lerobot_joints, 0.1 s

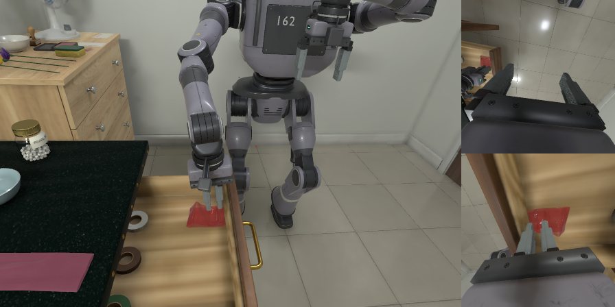R joints 70 20 -72 28 -103 78 3, 603 -296 65, 0 10 -99, 6 -99 -10, 17. L joints 104 1 -86 73 -78 98 -107, 438 -30 336, 0 0 -100, 0 100 0, 94. Torso joints 286. Camera 1091 -330 535, -83 12 -55, 10 99 5
{"right_j1.pos": 70.1, "right_j2.pos": 19.9, "right_j3.pos": -71.5, "right_j4.pos": 28.5, "right_j5.pos": -103.1, "right_j6.pos": 78.2, "right_j7.pos": 2.9, "right_grip.pos": 18, "left_j1.pos": 104.2, "left_j2.pos": 1.2, "left_j3.pos": -86.1, "left_j4.pos": 73.2, "left_j5.pos": -77.5, "left_j6.pos": 98.0, "left_j7.pos": -106.6, "left_grip.pos": 100, "t1.pos": 285.8}

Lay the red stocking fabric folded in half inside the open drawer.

{"right_j1.pos": 73.5, "right_j2.pos": 18.3, "right_j3.pos": -73.6, "right_j4.pos": 26.2, "right_j5.pos": -105.2, "right_j6.pos": 80.7, "right_j7.pos": 5.9, "right_grip.pos": 18, "left_j1.pos": 104.2, "left_j2.pos": 1.2, "left_j3.pos": -86.1, "left_j4.pos": 73.2, "left_j5.pos": -77.5, "left_j6.pos": 98.0, "left_j7.pos": -106.6, "left_grip.pos": 100, "t1.pos": 285.7}
